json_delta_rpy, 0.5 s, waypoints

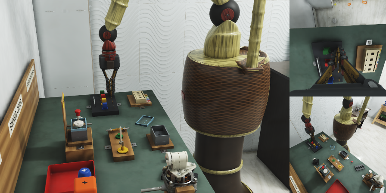R 540 -77 44, 0 0 -100, -100 -7 0, 1. Camera 558 1353 605, -12 -92 -38, -99 13 0

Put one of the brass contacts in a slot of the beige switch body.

{"arm": {"position": {"x": -3.0, "y": -0.4, "z": 17.2}, "rotation": {"roll": 0.0, "pitch": -0.1, "yaw": -0.5}, "grip": 0.00}}
